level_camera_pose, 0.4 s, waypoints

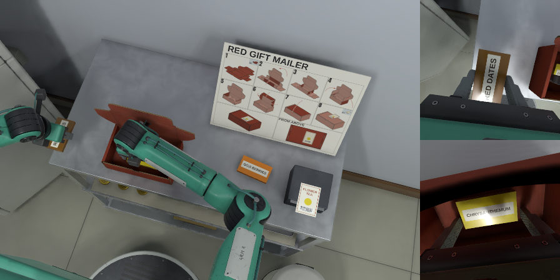R -207 1243 388, 0 100 -1, 97 0 -26, 110. L -445 1150 443, 7 97 25, 96 0 -27, 55. Base. Camera 1263, 1 94 35, 100 -1 0
R448811347500600499597500474110 L389787361507597525596500473055 B500500500

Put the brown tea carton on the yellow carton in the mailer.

R452793348500600499597500474110 L389787361507596525596500473054
